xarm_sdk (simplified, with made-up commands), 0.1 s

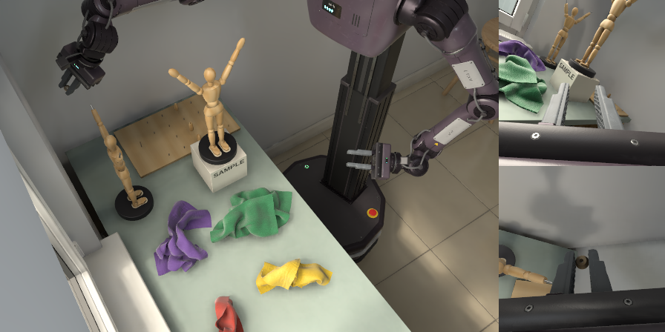R 738 -437 1243, 44 -45 -78, 6 -85 52, 15. L 193 150 911, 64 -76 12, -72 -54 43, 30. Base. Camera 1091 573 2207, -41 -40 -82, -68 73 -2
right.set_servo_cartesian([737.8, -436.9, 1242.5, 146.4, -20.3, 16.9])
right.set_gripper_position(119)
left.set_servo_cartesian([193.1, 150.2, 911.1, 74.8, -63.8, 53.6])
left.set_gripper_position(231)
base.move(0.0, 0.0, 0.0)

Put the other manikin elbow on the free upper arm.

right.set_servo_cartesian([745.1, -400.2, 1244.7, 147.9, -18.8, 25.4])
right.set_gripper_position(65)
left.set_servo_cartesian([193.3, 150.5, 911.0, 74.8, -63.8, 53.6])
base.move(0.1, 0.1, 0.0)
